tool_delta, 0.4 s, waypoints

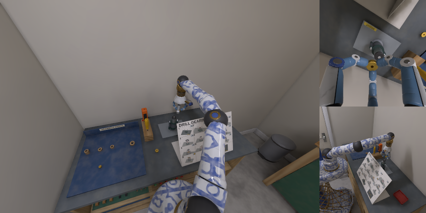R 149 543 646, 0 100 0, -97 0 -24, 21, tips 0 -20 132, 15 9 132, -16 9 132. Base. Camera 754, 0 61 79, 100 0 0

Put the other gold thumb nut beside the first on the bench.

R565549449500501518484t500504497i494497496m507496496 B500500500
